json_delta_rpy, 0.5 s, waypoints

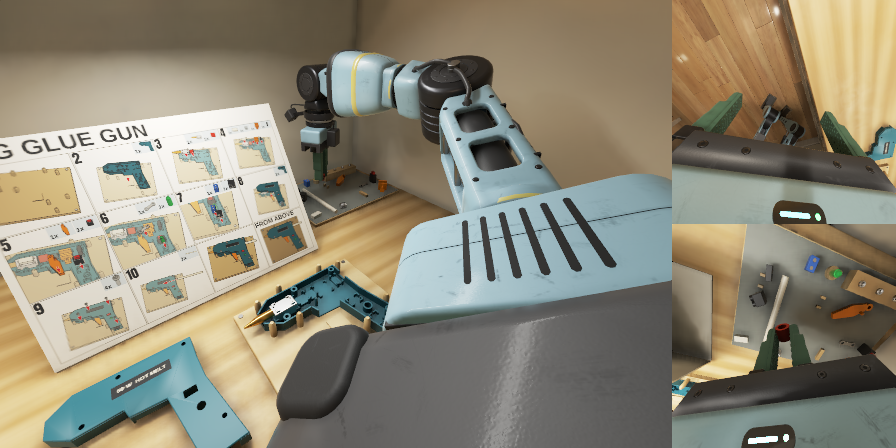R 459 -699 82, 0 0 -100, 0 -100 0, 17. L 455 252 166, 0 0 -100, 41 -91 0, 110. Base. Head -70 34. Camera 197 -84 368, 28 -78 -55, -94 -34 0

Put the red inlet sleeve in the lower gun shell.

{"right": {"position": {"x": -80.2, "y": 168.6, "z": 16.7}, "rotation": {"roll": 0.0, "pitch": 0.3, "yaw": 23.9}, "grip": 0.11}, "left": {"position": {"x": 0.0, "y": -0.1, "z": 0.1}}, "head": {"pan": 0.1, "tilt": 0.0}}
